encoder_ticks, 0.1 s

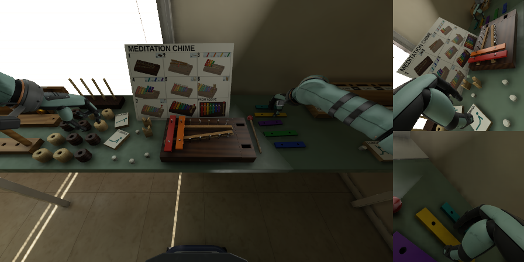R joints 76 67 -58 75 84 -62 47, 699 -349 809, 0 1 -100, 100 0 0, 32, tips 13 17 105, 18 62 105, 4 62 105. L joints 67 105 -41 120 122 -61 20, 492 301 950, 0 0 -100, -82 58 0, 17, tips 12 -19 105, 12 -60 106, 5 -37 62. Torso joints 133. Base. Head 0 34. Camera 227 0 1233, 64 0 -77, 0 -100 0
2913,2809,1386,2896,3006,1346,2582,32,13,17,105,18,62,105,4,62,105,2807,3247,1584,3418,3437,1349,2273,17,12,-19,105,12,-60,106,5,-37,62,133,0,0,2048,2049,2432

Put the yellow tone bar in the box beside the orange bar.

2900,2798,1383,2890,2979,1367,2583,32,13,17,105,18,62,105,4,62,105,2807,3247,1584,3418,3437,1349,2273,17,12,-19,105,12,-59,106,5,-37,62,133,0,0,2048,2049,2432
